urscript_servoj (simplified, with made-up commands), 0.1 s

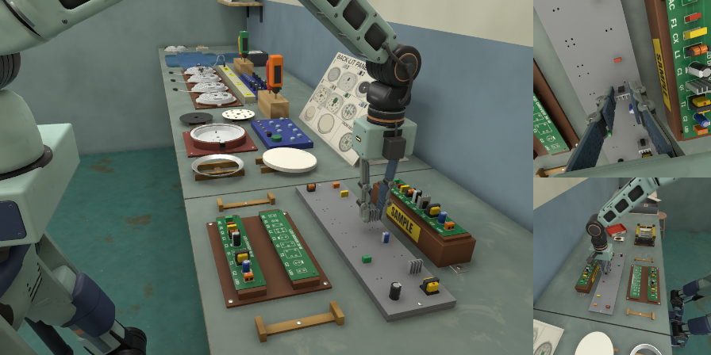R joints 4 59 12 71 -13 51 -82, 649 25 63, 1 0 -100, 100 3 1, 23. Torso joints 402. Base. Camera 305 -591 467, 18 88 -45, 98 -20 0
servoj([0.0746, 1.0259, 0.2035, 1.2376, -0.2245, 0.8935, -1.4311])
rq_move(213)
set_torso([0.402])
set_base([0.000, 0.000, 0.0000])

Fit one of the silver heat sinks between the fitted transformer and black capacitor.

servoj([0.0686, 0.9396, 0.1758, 1.3487, -0.1885, 0.8726, -1.3063])
rq_move(226)
